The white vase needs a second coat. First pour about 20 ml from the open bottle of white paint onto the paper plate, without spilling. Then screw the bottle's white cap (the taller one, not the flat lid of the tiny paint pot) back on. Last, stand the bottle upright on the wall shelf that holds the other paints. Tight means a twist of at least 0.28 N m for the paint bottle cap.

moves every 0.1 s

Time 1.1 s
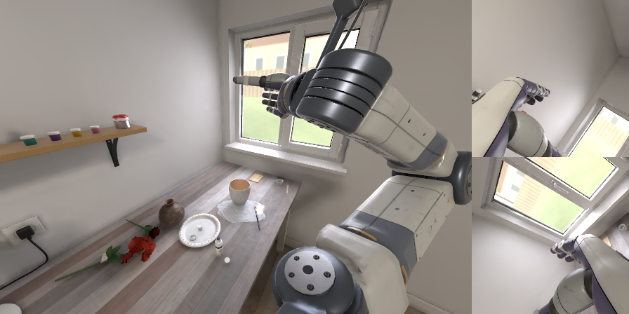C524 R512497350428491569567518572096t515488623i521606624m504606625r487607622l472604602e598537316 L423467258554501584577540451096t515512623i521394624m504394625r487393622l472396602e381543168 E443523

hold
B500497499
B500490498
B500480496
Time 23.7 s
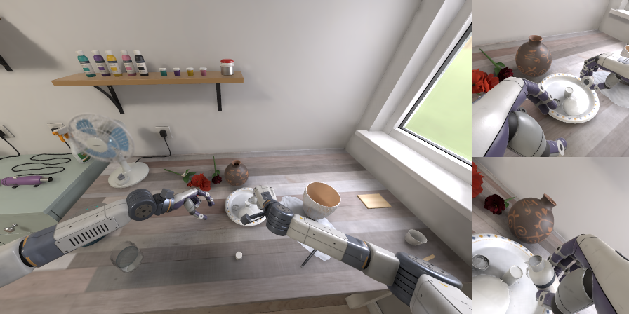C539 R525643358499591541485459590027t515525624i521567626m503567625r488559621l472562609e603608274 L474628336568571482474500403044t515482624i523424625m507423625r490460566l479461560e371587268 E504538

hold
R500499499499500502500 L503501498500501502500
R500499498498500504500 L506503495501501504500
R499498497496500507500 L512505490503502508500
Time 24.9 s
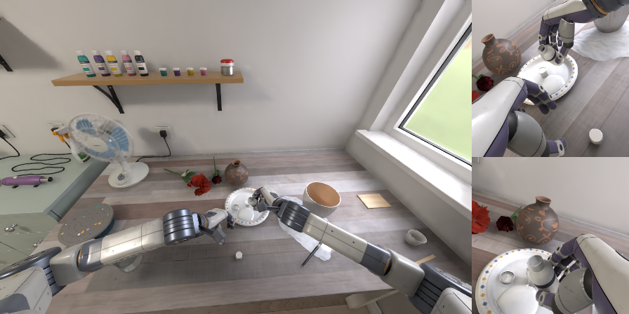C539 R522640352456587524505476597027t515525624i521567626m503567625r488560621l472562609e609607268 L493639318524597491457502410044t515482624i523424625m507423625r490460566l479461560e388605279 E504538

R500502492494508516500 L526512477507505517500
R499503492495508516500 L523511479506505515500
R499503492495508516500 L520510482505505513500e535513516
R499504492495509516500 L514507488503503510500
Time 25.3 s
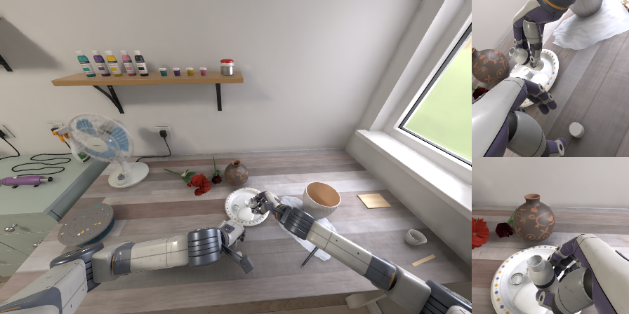C539 R521641348440576524520486597027t515525624i521567626m503567625r488560621l472562609e609612261 L501643310504600499451501413044t515482624i523424625m507423625r490460566l479461560e404613286 E504538

R499504493495509516500 L509504492502502507500
R499504493496508514500 L505502496
R499503494497507512500
R499502495498505509500
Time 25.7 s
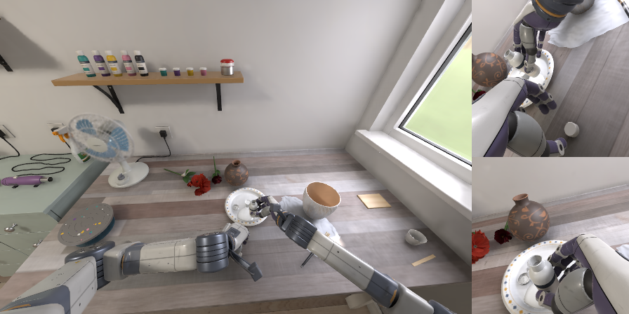C539 R520642346429565527533496594027t515525624i521567626m503567625r488560621l472562609e607617253 L503644309500600500450500413044t515482624i523424625m507423625r490460566l479461560e409615288 E504538

R499501497498503506500
hold
hold
hold
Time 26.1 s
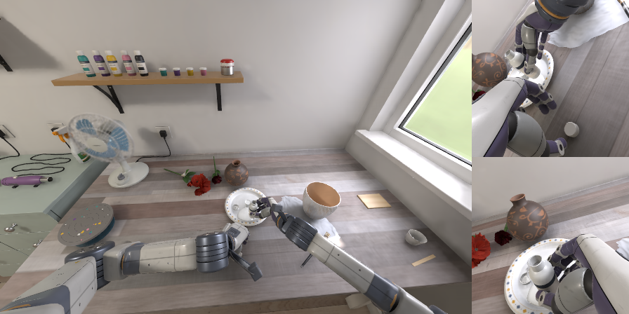C539 R520642345427563528534499594027t515525624i521567626m503567625r488560621l472562609e607618251 L503644309500600500450500413044t515482624i523424625m507423625r490460566l479461560e409615288 E504538

hold
L500500499
hold
hold
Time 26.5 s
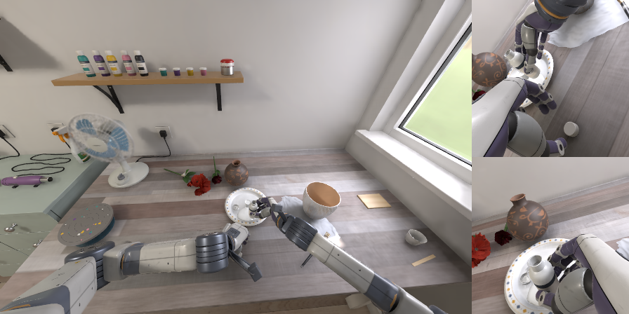C539 R520642345427563527534499594027t515525624i521567626m503567625r488560621l472562609e607618251 L503644309500600500450500413044t515482624i523424625m507423625r490460566l479461560e409615287 E504538

L500500500
hold
hold
hold
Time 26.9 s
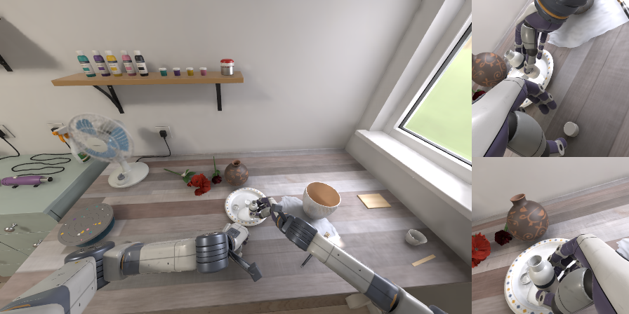C539 R520642345427563527534499594027t515525624i521567626m503567625r488560621l472562609e607618251 L503644309500600500450500413044t515482624i523424625m507423625r490460566l479461560e409615287 E504538

hold
hold
hold
hold
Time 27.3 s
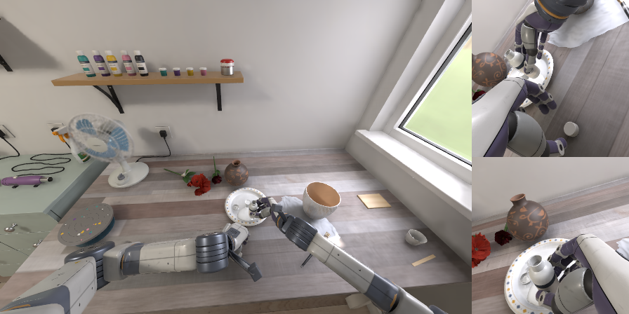C539 R520642345427563527534499594027t515525624i521567626m503567625r488560621l472562609e607618251 L503644309500600500450500413044t515482624i523424625m507423625r490460566l479461560e409615287 E504538

L500504500
L500509500
L500516500
L500521501
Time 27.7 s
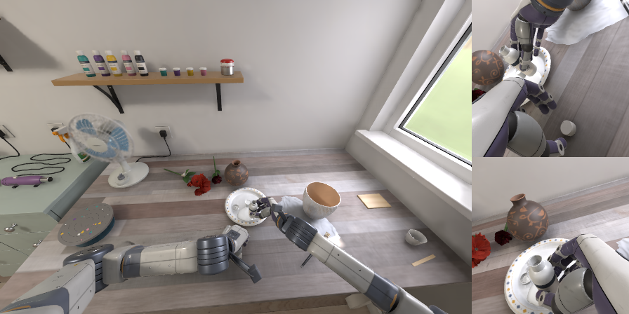C539 R520642345427563527534499594027t515525624i521567626m503567625r488560621l472562609e607618251 L503648309500600500450500413044t515482624i523424625m507423625r490460566l479461560e408615286 E504538

L499524501
L499525500
L500521500
L500516500t500495500i500504500m500504500
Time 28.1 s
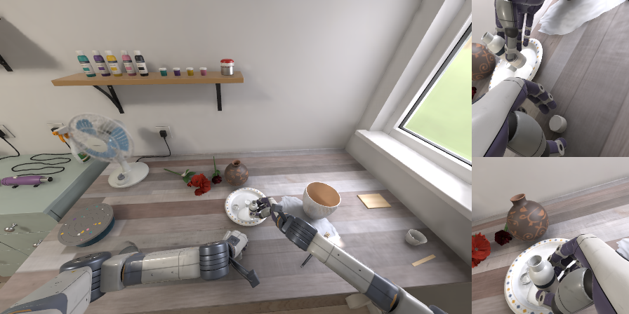C539 R520642345427563527534499594027t515525624i521567626m503567625r488560621l472562609e607618251 L503658309500600500450500413044t515482624i523424625m507423625r490460566l479461560e407618282 E504538

L500509500
L500506500t500495500i500504500m500504500
Lt500496500i500504500m500504500
L500501500t500496500i500504500m500504500
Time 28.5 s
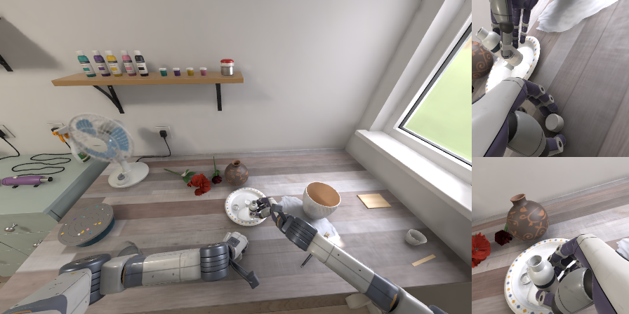C539 R520642345427563528534499594027t515525624i521567626m503567625r488560621l472562609e607618252 L503660309500600499450500414034t515478624i523429625m507429625r490460566l479461560e407618282 E504538

Li500504500m500504500
R500501500 Lt500495500i500504500m500504500
Lt500495500i500504500m500504500
Lt500495500i500504500m500504500
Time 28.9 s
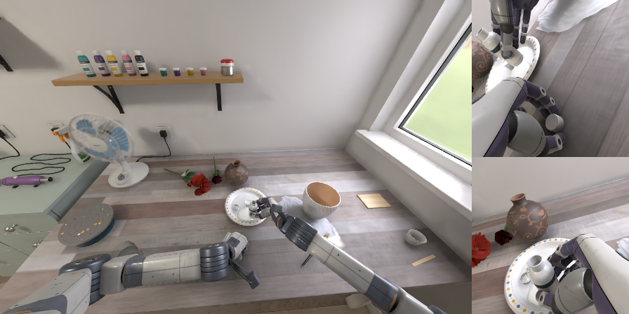C539 R520642345427563528534499594027t515525624i521567626m503567625r488560621l472562609e607619251 L503659309500600499450499414026t515475625i523434625m507434625r490460566l479461560e407618282 E504538

Lt500494499i500504500m500504500
Lt500494499i500504500m500504500
Lt500494499i500504500m500504500
Lt500499500i501500500m499500500
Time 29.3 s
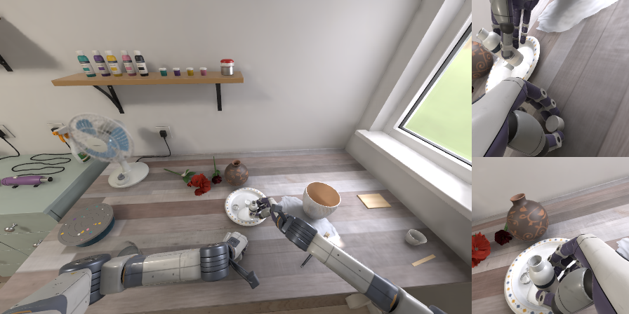C539 R520642345427563528534499594027t515525624i521567626m503567625r488560621l472562609e607619251 L503659309500600499450500413020t515472625i523438626m507437625r490460566l479461560e407618282 E504538

Lt501493498i500502499m499502499l500500499
Lt501487497i499504498m499504498r500500497l500500497
Lt502483495i499507498m500507497l501500497
Lt501485496i499507498r500500497
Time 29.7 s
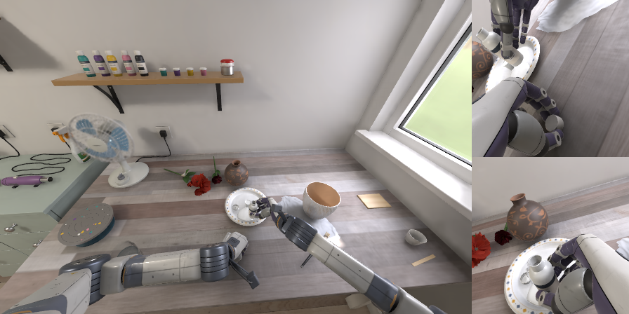C539 R520642345427563527534499594027t515525624i521567626m503567625r488560621l472562609e607619251 L503660309500600499450500413017t515470624i524438625m506437625r490460563l479461557e407618281 E504538

R500500498 L500499501i499508498m500508497r500500497l501499497
R500502494 L500496501
R499505486 L501490501500499500500r500500497e501497505
R498507478499500501500 L501483502500498500500r500500497l500500498e504496508
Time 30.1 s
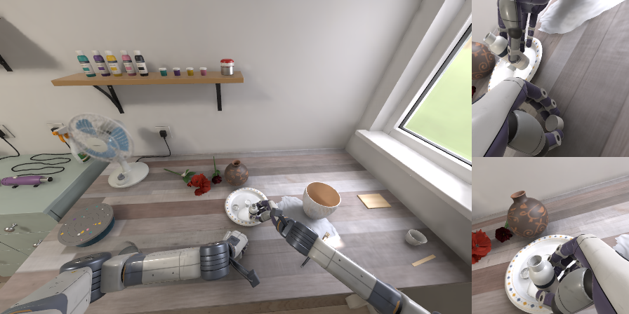C539 R519643341427563527534499594027t515525624i521567626m503567625r488560621l472562609e607619249 L503657309500600499451499413017t515470624i524439625m506437625r490460560l479460555e407618282 E504538

R498509472 L504475505501496500500e509497511
R497511468499500501500e503503475 L506467510501493500500e516498515
R497513469e502503474 L510463516500489500500r500499498l500499498
R498513474e501503477 L512462522500486501500
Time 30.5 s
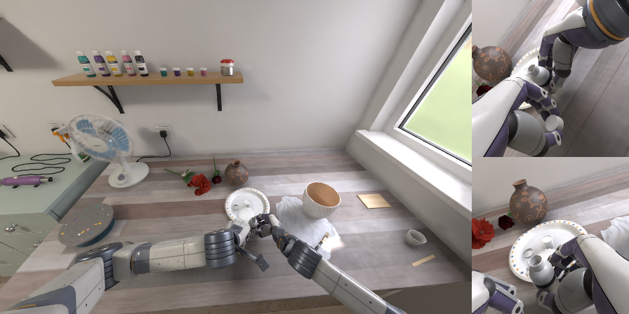C539 R518648329426562527534500594027t515525624i521567626m503567625r488560621l472562609e608621239 L506644314500600500461500408017t515470624i524439625m506437625r490459558l479459552e413617288 E504538

R499512482499500501500 L515464525500485501500
R500510491 L516469526500484500500r499499499l500499499
R500508496 L515476523500484500500
R499505499 L513485518500484500500
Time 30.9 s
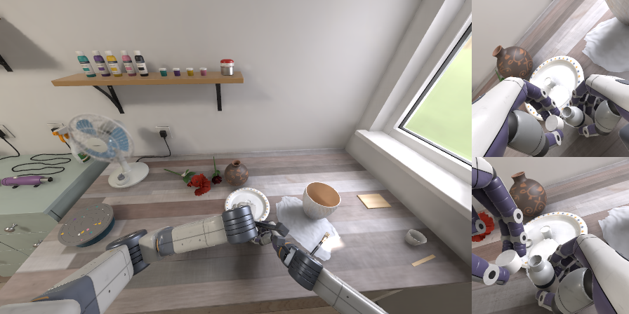C539 R518652325426562526534501594027t515525624i521567626m503567625r488560621l472562609e607622234 L512632324500600500483500401017t515470624i524439625m506437625r490458556l478458551e429616295 E504538

R499503500 L511494510500486500500r500498499
L509501504500489500500
L507505500501492501500
L505507499501494501500
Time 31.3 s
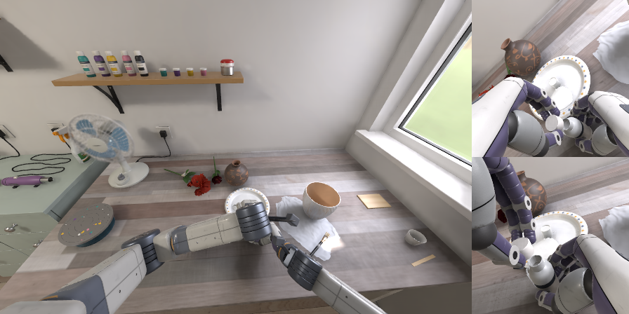C539 R518652325426562526534501594027t515525624i521567626m503567625r488560621l472562609e607622234 L515633325500600500498500400017t515470624i524439625m506437625r490457556l478458551e438617296 E504538

L504506499
L502505499
R500501500 L501503499
hold
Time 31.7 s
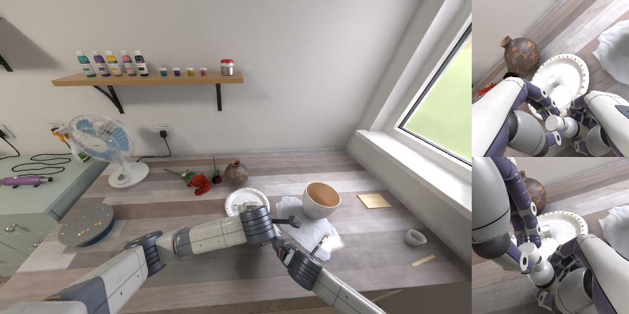C539 R518652325426562526534501594027t515525624i521566626m504567625r488560621l472562609e607622234 L516634325499600501499501400017t515470624i524439625m506437625r490457556l478458551e439617296 E504538

hold
L500501501
L501502501
L502503501
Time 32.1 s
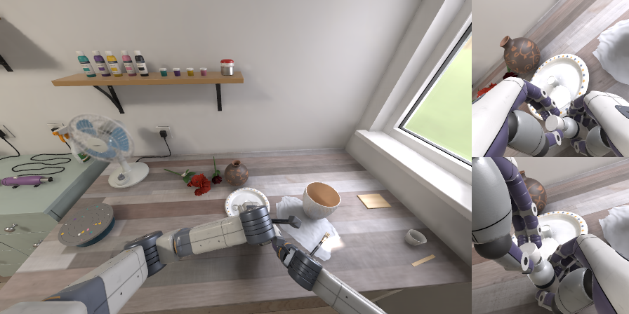C539 R518652325426562526534501594027t515525624i521566626m504567625r488560621l472562609e607622234 L516635325499600501499501400017t515470624i524439625m506437625r490457556l478458551e439618296 E504538

L502504500
L501506500
L500507500
L499507500
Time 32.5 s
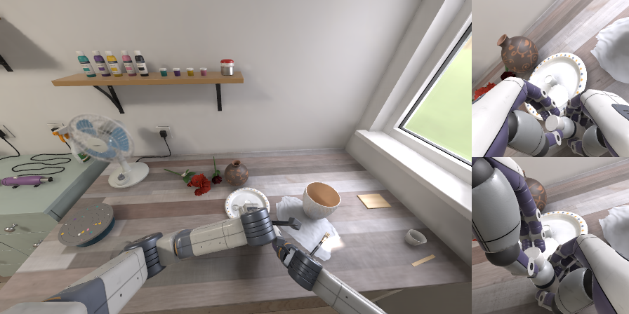C539 R518652325426562526534501594027t515525624i521566626m504567625r488560621l472562609e607622234 L517637325499600501499501400017t515470624i524439625m506437625r490457556l478458551e439618295 E504538

L499506501
R500500500 L500500500
hold
L500500501
